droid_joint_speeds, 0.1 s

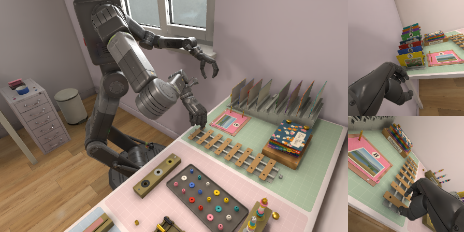R joints 22 60 -65 123 14 -105 117, 278 -359 57, -13 -13 -98, 50 -86 5, 18, tips 15 24 124, 15 70 126, 7 44 74, -10 40 66, -21 39 60. L joints 41 21 -58 86 52 -44 16, 491 -41 116, -6 -37 -93, -80 58 -18, 31, tips 15 -24 124, 21 -70 125, 4 -69 125, -12 -70 122, -28 -72 109. Torso joints 394. Base. Camera 1 -998 644, 21 77 -60, 95 -31 -7

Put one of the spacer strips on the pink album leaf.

[-0.08, -0.11, -0.07, -0.26, -0.13, 0.18, 0.04, 0.82, 0.000, 0.000, 0.000, 0.000, 0.000, 0.000, 0.000, 0.000, 0.000, 0.000, 0.000, 0.000, 0.000, 0.000, 0.000, 0.00, 0.00, 0.00, 0.00, 0.00, 0.00, 0.00, 0.68, 0.000, 0.000, 0.000, 0.000, 0.000, 0.000, 0.000, 0.000, 0.000, 0.000, 0.000, 0.000, 0.000, 0.000, 0.000, 0.001, 0.000, 0.000, 0.00]
